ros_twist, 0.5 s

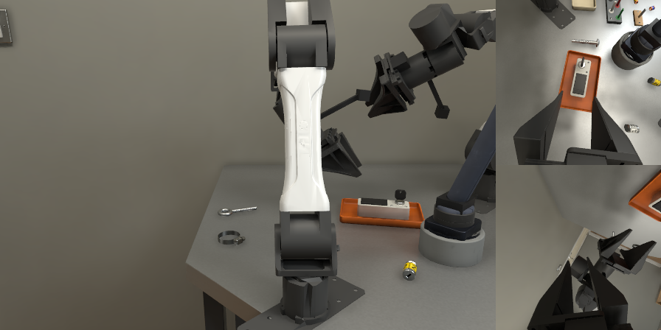R 243 -109 205, 79 36 -49, -61 52 -60, 30. L 212 -18 103, -45 -34 -83, -58 81 -2, 52. Camera -308 710 392, 73 -62 -31, -65 -76 -3

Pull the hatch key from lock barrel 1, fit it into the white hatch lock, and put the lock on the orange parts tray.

right_twist: {linear: {x: 0.000, y: 0.000, z: 0.000}, angular: {x: 0.00, y: 0.00, z: 0.00}}
right_gripper: {position: 0.030}
left_twist: {linear: {x: -0.004, y: 0.005, z: 0.002}, angular: {x: 0.02, y: 0.02, z: -0.01}}
left_gripper: {position: 0.052}
